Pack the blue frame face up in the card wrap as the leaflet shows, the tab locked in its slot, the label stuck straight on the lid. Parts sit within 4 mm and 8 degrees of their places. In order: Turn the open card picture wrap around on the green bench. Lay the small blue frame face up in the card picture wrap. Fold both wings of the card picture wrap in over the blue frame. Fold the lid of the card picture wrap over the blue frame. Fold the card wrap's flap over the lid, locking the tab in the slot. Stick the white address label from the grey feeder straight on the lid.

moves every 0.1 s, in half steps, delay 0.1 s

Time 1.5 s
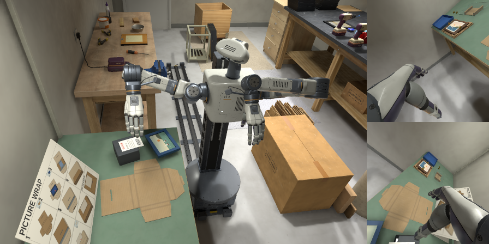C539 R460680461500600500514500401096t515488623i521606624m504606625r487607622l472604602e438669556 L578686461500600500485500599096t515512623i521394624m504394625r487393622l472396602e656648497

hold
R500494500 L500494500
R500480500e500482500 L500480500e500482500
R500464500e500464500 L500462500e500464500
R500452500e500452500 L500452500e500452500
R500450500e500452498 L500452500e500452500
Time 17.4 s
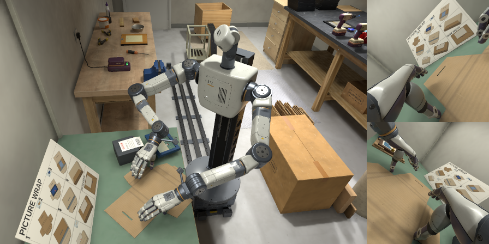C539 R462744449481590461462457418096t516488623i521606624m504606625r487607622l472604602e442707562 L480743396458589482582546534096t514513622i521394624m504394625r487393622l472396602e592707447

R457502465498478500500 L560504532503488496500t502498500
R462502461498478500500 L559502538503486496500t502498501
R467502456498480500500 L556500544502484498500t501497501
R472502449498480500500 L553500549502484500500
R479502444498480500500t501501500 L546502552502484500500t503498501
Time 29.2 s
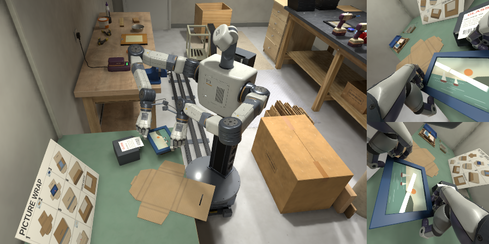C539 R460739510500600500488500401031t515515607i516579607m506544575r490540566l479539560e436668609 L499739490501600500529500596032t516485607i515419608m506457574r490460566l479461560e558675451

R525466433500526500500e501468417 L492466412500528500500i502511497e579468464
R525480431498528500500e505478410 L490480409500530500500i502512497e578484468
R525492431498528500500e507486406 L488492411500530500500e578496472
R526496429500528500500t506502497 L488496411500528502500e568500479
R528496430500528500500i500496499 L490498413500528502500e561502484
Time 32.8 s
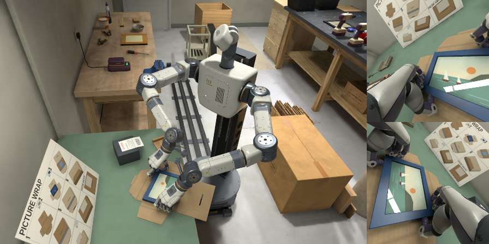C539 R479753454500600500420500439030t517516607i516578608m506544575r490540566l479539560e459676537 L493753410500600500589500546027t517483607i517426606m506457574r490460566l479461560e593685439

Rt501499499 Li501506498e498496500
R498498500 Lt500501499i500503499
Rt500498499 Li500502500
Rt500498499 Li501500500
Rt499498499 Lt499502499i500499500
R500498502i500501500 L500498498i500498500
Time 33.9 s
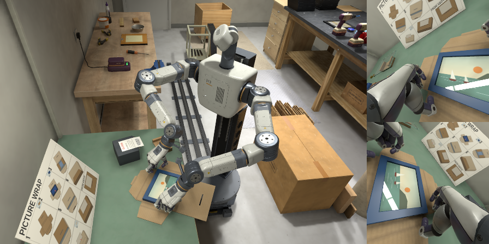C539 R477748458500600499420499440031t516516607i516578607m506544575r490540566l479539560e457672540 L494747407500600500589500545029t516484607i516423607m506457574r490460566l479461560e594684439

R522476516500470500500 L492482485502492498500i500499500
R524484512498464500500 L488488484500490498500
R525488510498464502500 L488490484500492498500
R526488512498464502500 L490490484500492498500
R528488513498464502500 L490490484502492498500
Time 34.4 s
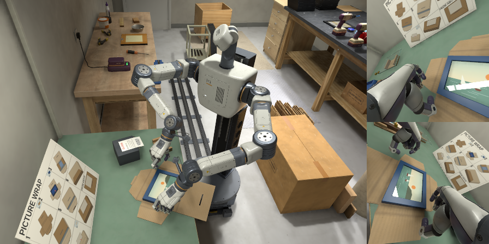C539 R483742461499600498440498420031t516516607i516578607m506544575r490540566l479539560e452667546 L492743403502600501586498551030t516484607i516422607m506457574r490460566l479461560e591682439

R526492512498464500500e486490522 L490492484502490498500
R526496512498464500500e489494518 L488494486500492498500
R526498512496464499500e486496522 L488498484500492498500
R526500512496466499500e487500520 L490500484500492498500
R526502512498466500500e489500516 L490504486500490498500
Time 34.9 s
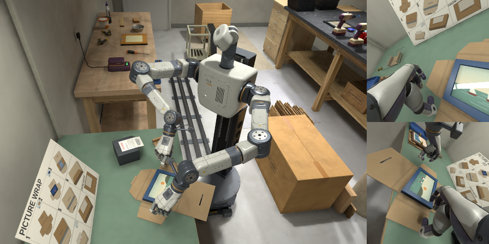C539 R490740464500600495468495405031t516516607i516578607m506544575r490540566l479539560e449666551 L490742398503600503582496557030t516484607i516422607m506457574r490460566l479461560e585681440

R524506512498464500500e489502516 L490508484500490498500
R526510512498464502500e492502513 L490510484500492498500
R524512512498464502500e494504509 L488510484502492498500
R526514512498464500500e494502509 L488510486502492498500
R526516512496464499500e495504507 L490512484500492498500
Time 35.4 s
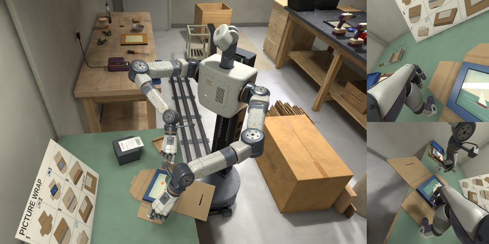C539 R496742467500600493499493400031t516516607i516578607m506544575r490540566l479539560e447666555 L487744395504600504577494563030t516484607i516422607m506457574r490460566l479461560e579682442

R526516512496464499500 L490512484500492498500
R521514509498472500500 L492510487500492498500
R511508506500486500500 L495506493
L498502498
R500500500
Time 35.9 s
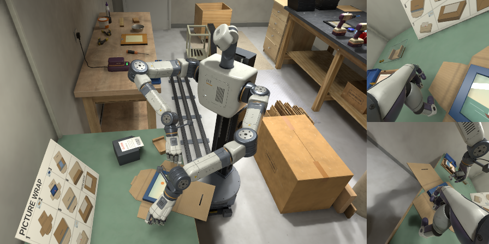C539 R501746470502600492522492403031t516516607i516578607m506544575r490540566l479539560e446666556 L485746392506600505573492567030t516484607i516422607m506457574r490460566l479461560e573684444

hold
hold
hold
R500524498 L502522502
R501544494 L503542505
R501546494500498500500 L503546505
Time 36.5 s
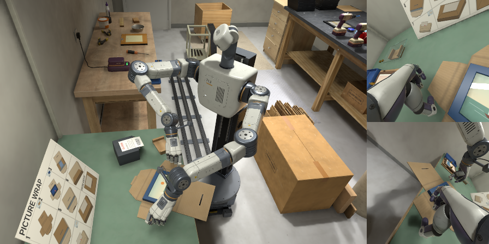C539 R501748469502600492522492403031t516516607i516578607m506544575r490540566l479539560e446668555 L486748392505600505574493567030t516484607i516422607m506457574r490460566l479461560e573685444

R497530495 L502532502
R498514500 L500514502
hold
hold
Rt500499500
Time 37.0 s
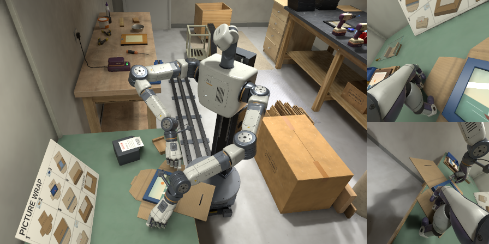C539 R501754469502600492523492403030t516516607i516578607m506544575r490540566l479539560e446673554 L486754393505600505574493567030t516484607i516422607m506457574r490460566l479461560e573688444

hold
L500502498i500500501
R500504500 L500504498
R500506500t500498500 L500506500
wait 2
R497502495 L501502504i500499501
R496500489t500498501 L503500509e511488498
R494500487 L504500513
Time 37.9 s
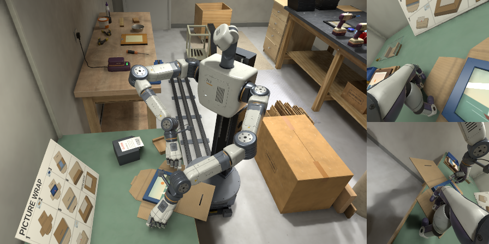C539 R501754468502600492523492403031t516515607i516578607m506544575r490540566l479539560e446673554 L486754393505600505573493567031t516484607i516421608m506457574r490460566l479461560e573688444

R494502487 L504502513
R496502489 L502502511i500501500
L501502506500500500500i500502500
R497496493t499501499 L499496506
R497488493t498502499 L499490504i501505499
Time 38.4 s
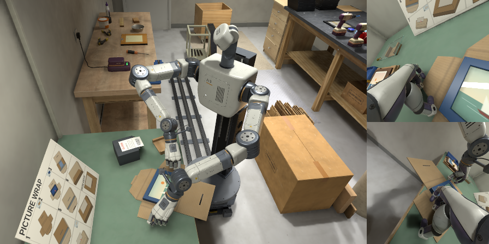C539 R500753466502600492522492403033t517513608i516578607m506544575r490540566l479539560e447672552 L487753395505600504573493568032t516484607i515417608m506457574r490460566l479461560e576686443

R499480494t498503499 L499480504i501506499
R499472494t497503499e504474501 L501474508i501507498
R497468491t497504498e506470499 L500470510i501508498
R496468487e506470499 L502470512i501509498
R496468485t497504498e509470495 L501472516i502510497
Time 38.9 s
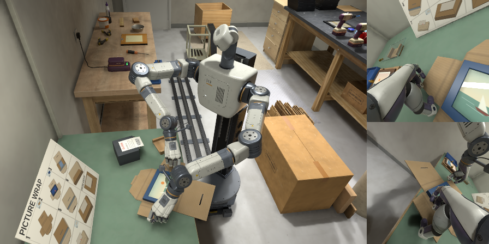C539 R500748465502600492522492403033t517514608i516578607m506544575r490540566l479539560e447668553 L487748396505600504573493568033t516484607i515417608m506457574r490460566l479461560e577684442

R495470481t496504498 L503474519i502511497
R493472479t496504498 L505478521
R493478479 L505484521i502512497
R499498494t496504498 L499506506
R502522511 L494530489i502512498
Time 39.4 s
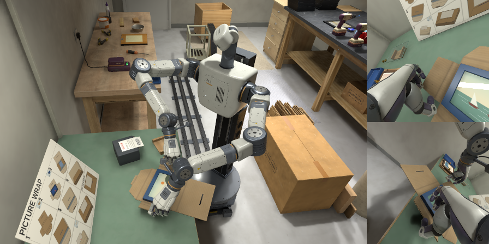C539 R499742462502600492522492403031t516515607i516578607m506544575r490540566l479539560e449662552 L488741399504600504573494568031t516484607i516420607m506457574r490460566l479461560e581680441

R505540519 L493546481e475520506
R503542517 L495550483
R502530511t498502499 L496538489
R503514509498500500500 L495524491502502498500i501510499
R504512513488500498500t498501499 L489516490507502493500i501509499
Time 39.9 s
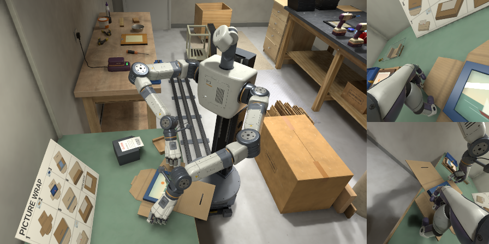C539 R501750467502600492522492403029t515517607i516578607m506544575r490540566l479539560e447669553 L486750394505600505573493568030t516484607i516423607m506457574r490460566l479461560e576684443

R505514519479500494500 L485516490512500486500
R502512514483500495500t500499500 L487512494i501503499
Rt502498501 Li500498501
Li499493501
Rt502498501 Li499492501
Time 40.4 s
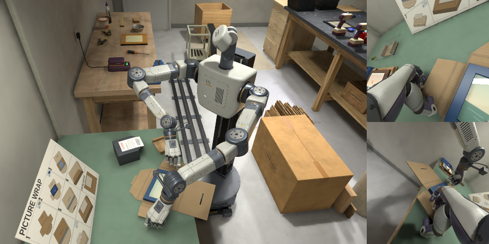C539 R501752469504598481521481404030t514517607i516578607m506544575r490540566l479539560e443679559 L484752393512599510572484567027t516484607i517429607m506457574r490460566l479461560e566688447

R502500500
R498500502
hold
hold
hold
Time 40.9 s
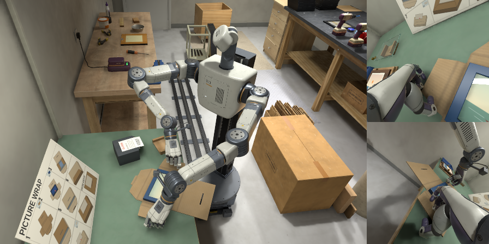C539 R501752469504598482522481404031t516515607i516578607m506544575r490540566l479539560e443679559 L484752393511599510572485567030t516484607i516422607m506457574r490460566l479461560e566688447

hold
R499502496 L503504505
R500504490500498500500 L509506510
R500504486 L512506512
R500502486 L514502512500498500500
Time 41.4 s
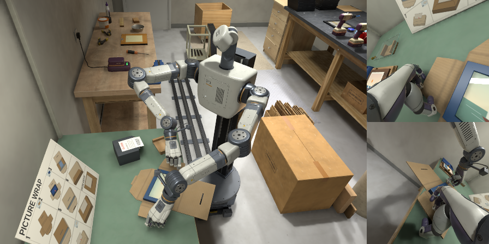C539 R501752468504598482522481404031t516515607i516578607m506544575r490540566l479539560e443679559 L485753394511599510573485567030t516484607i516422607m506457574r490460566l479461560e568687446

R498490488 L508490513
R497478491 L504476511
R497470491 L502468511
R498470489 L504468511
R496472485 L502472514i500501500
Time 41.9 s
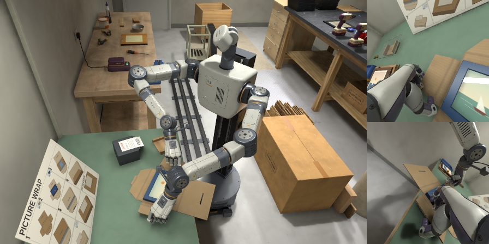C539 R501748465504598482522481404031t516515608i516578607m506544575r490540566l479539560e444676557 L487749397511599510572485568031t516484607i516421607m506457574r490460566l479461560e573684444

R496474485t499501499 L501474516
R495476483 L503476521i500502500
R493474481e512470488 L504476525i500502500
R491472470e517462483 L504472535i500503500
R488470460e522460477 L507472544
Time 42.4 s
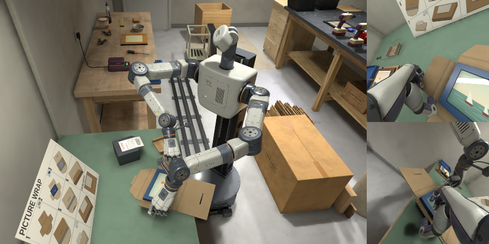C539 R500742461504598482522481404031t516515607i516578607m506544575r490540566l479539560e446669555 L488742402511599510572485568031t516484607i516420608m506457574r490460566l479461560e577680443

R485476453e527462472 L508476548
R485482453t499501499e527470472 L508482548i500504499
R491490470e517486481 L505492531
R496496487t499501499
L500500502
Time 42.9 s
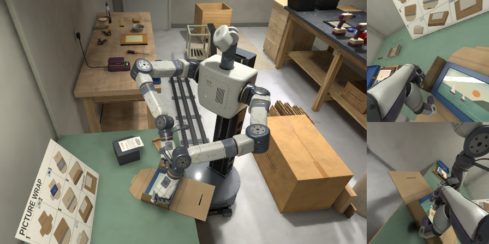C539 R497737451504598482522481404031t516516607i516578607m506544575r490540566l479539560e452661549 L490738411511599510572485568030t516484607i516422608m506457574r490460566l479461560e583675441

hold
hold
Rt497501500i505493504
hold
Ri504493504 Li500502499
Ri502514503
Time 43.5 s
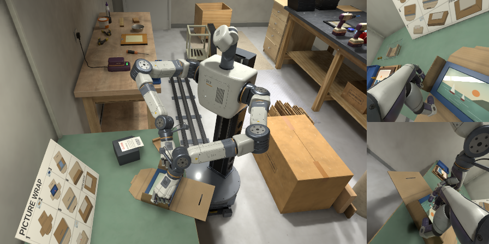C539 R497737451504598482522481404028t515516607i520573611m506544575r490540566l479539560e452662549 L490738411511599511572485568030t516484607i516422608m506457574r490460566l479461560e583675441

hold
Ri501516502
Ri501515500
Ri501512500 Li500501499
Ri501510500
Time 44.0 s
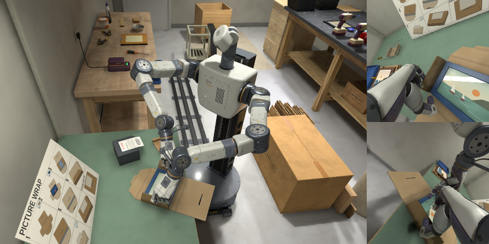C539 R497737451504598482522481404037t514516607i522591615m506544575r490540566l479539560e452662549 L490738411511599511572485568030t516484607i516422607m506457574r490460566l479461560e583675441

Ri500507501
Ri500505501 Li500502500
Ri500505501
Ri500505501
R496500499503506496500i500505500 L498498502502502502500
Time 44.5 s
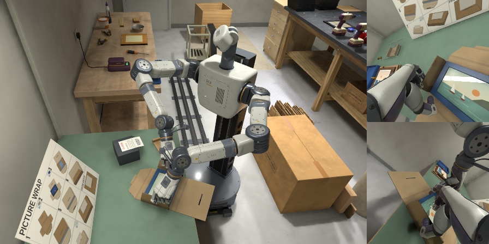C539 R497737451504598482522481404044t514516607i523605616m506544575r490540566l479539560e452662549 L490738411511599511572485568030t516484607i516421608m506457574r490460566l479461560e583675441

R490498498508518491500i500506500 L493498503503504507500
R484498497508528485500i500506500 L491498505502504511500
R482498497509534483500i500505500 L493498507504504513500e515500496
R482498497507534483500i501505499 L493496507504504513500
R482498497503534482500i501506499 L495496505506506511500
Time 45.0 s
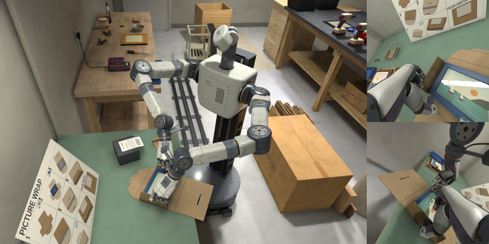C539 R494737451511598486501486401048t514516607i523614616m506544575r490540566l479539560e451663550 L488737412504599513575488565030t516484607i516421608m506457574r490460566l479461560e584676441

R483498495499534482500i501506498 L498500510509506510500
R483500491495534483500i500505498 L502500512509504508500i500502499
R484502485493532483500i500505498e491528507 L505502517511502506500
R483502483490532484500i500504499e493530503 L507502521512502504500
R481506481490532486500i500504499 L508506524512504504500
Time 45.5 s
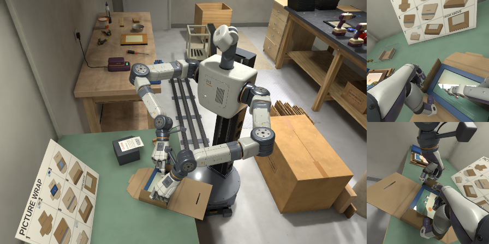C539 R490737448522595478470485406053t514516607i524624613m506544575r490540566l479539560e448669552 L488737416498598521578488562030t516484607i516422607m506457574r490460566l479461560e588678440

R481510479488530486500i500504498 L508510526512504504500
R483516479491522490500i500505497 L506514525510502504500
R489520480497512495500i501505497 L506518523
R493524481 L504524523
R493526481i500503499 L505526519i500503500
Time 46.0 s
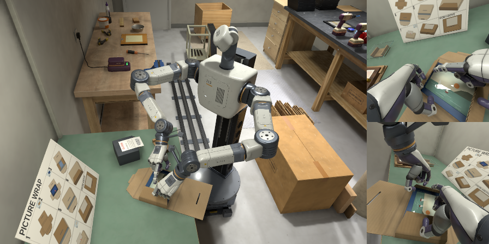C539 R486739443524591468450483415056t514516607i525631609m506544575r490540566l479539560e448678551 L490740422495596527579487560031t516484607i516421607m506457574r490460566l479461560e592680439

R488530486500498500500 L503528517
R481532491504498499500 L504530513i500502501
R476534496511498494500e505496493 L502532511e502508498
R478534500520500489500e510484485 L501530504e496504499
R482528501522496489500e513482484 L501522496e498506502
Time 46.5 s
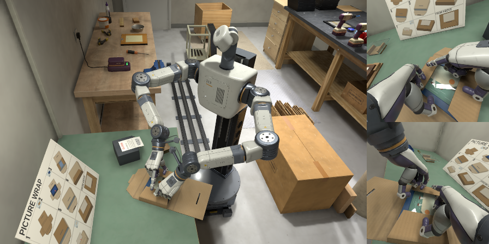C539 R483746441528592472450489414056t515517607i524631610m506544575r490540566l479539560e449680548 L490746425495596527579487560030t516484607i516423607m506457574r490460566l479461560e593682439

R490518500520488491500 L502514486
R491512503512480486500 L511502484496504499500i499499501
R487508504504478478500i501502498 L523484483489514502500i499497502
R483510507498482475500i502506494 L534474489485522508500
R483512507496488477500i502506494 L540472492482526511500i500498500
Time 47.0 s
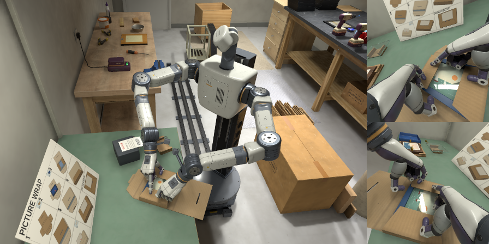C539 R480748442543590487461505408056t515517607i525633608m506544575r490540566l479539560e450680547 L493745422496597523583491555030t516484607i516423608m506457574r490460566l479461560e595683439

R489512504497492483500i500506494 L552482490482526513500
R493510503i497506494 L566492482479524515500
Ri493506493 L580498479480522513500e596502508
Ri490505494 L589498476482520513500e603504517
L593494479481520515500e606506523
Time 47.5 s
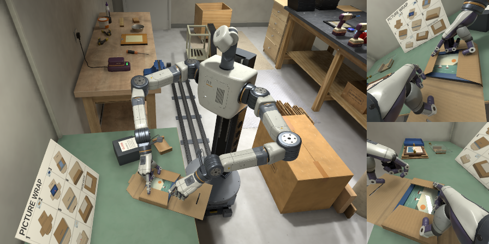C539 R479749443551585486466505406060t515517607i526641600m506544575r490540566l479539560e447688551 L510741418487599507593509536030t516484607i516421608m506457574r490460566l479461560e615683439

L596492481483518517500
L590498484485516518500
L575514488487514518500
L560536492491512517500
L546552493493508517500
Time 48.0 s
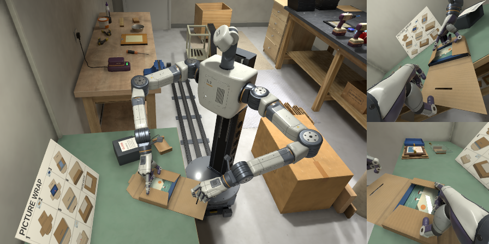C539 R479748443551585486466505406061t515518607i523643598m506544575r490540566l479539560e447687551 L531742414472596496594528520030t516484607i516421608m506457574r490460566l479461560e641686447

L532548493496504513500
L515528494497502508500
hold
hold
hold
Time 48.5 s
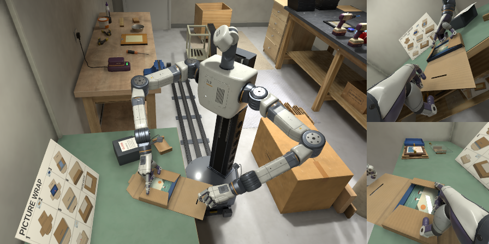C539 R479749443551585487466505406061t515517607i523643598m506544575r490540566l479539560e447687551 L537749413464593494592536516031t516484607i516421608m506457574r490460566l479461560e647690451

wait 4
L498502500
hold
hold
hold
L485520504499500504500
L472538510499500506500
L464538512
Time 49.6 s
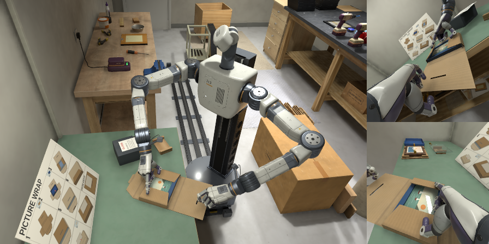C539 R479748443551585487466505406061t515518607i522643598m506544575r490540566l479539560e447687551 L535752414463593494591537516031t516484607i516421608m506457574r490460566l479461560e646691450

L466520511500500502500
L474500508
L483486503e489484492
L488472502
L489462502500500498500
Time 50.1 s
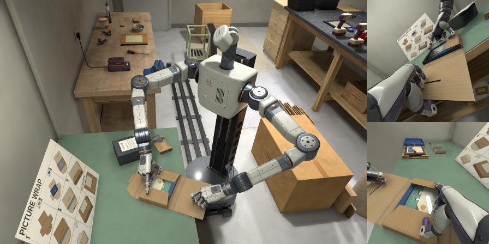C539 R479749443551585487466505406061t515517607i522643598m506544575r490540566l479539560e447687551 L528753416462592493591539516031t516485607i516421608m506457574r490460566l479461560e641692448

L491456503
L489454502500498498500
L486450502
L477444504500498502500
L470442507499496504500t499500500
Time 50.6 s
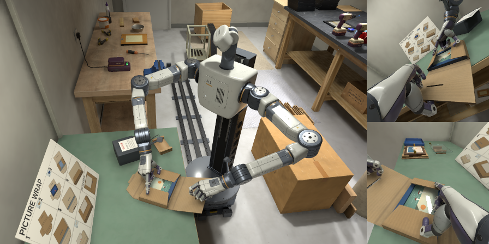C539 R479749443551585487466505406061t515517607i522643598m506544575r490540566l479539560e447687551 L526741417463592493591538517031t516485607i516421608m506457574r490460566l479461560e641686447

L466444511499494504500
L464450510500490502500e483476491
L460452510500486500500e477474490
L456454509500482500500
R498508502 L454460509500478500500t501499500
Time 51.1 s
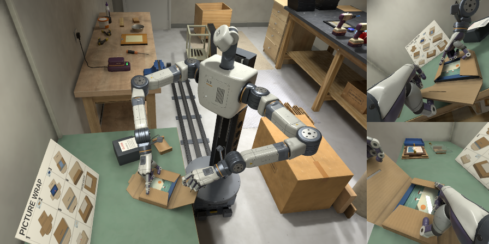C539 R479749443551585486466505406061t515517607i522643598m506544575r490540566l479539560e447687551 L517728419461592489588540524031t515485607i516421608m506457574r490460566l479461560e637681445

L452462508502474500500
L450468506506472499500
L452474506508472499500
L452480506510472500500
L452486508512470500500
